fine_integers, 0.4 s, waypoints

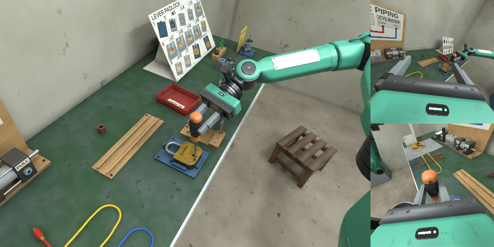R 450 -375 192, 52 75 -42, 81 -58 -3, 33. L 506 69 316, 42 -90 -7, -89 -43 15, 110. Base. Camera 410 115 675, 10 -71 -70, -98 -21 7
44960,-37454,19203,-20410,-10235,-12835,3253,50586,6851,31588,16248,-8737,13735,11000,0,0,0

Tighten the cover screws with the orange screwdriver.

44919,-37442,18912,-20912,-9585,-13002,0,50626,6910,31565,16238,-8732,13745,11000,-3,11,1
